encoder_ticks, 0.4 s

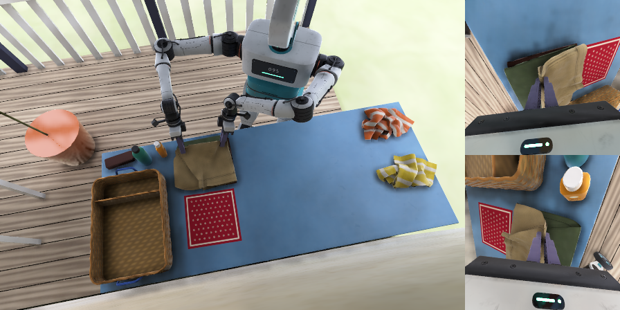R joints 95 68 -99 99 -90 60 93, 547 -330 105, 37 21 -90, -79 -44 -43, 8. L joints 104 -11 -105 87 79 -71 38, 450 -154 108, 41 -10 -90, 83 46 33, 9. Torso joints 330. Base. Camera 934 105 1296, -34 -15 -93, -33 95 -3
3126,2821,925,3178,1023,2733,3103,8,3232,1920,851,3033,2947,1243,2480,9,330,0,0,2048

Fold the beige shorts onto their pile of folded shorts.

3102,2875,915,3225,1004,2705,3097,4,3229,1894,825,3070,2913,1269,2559,5,329,0,0,2048
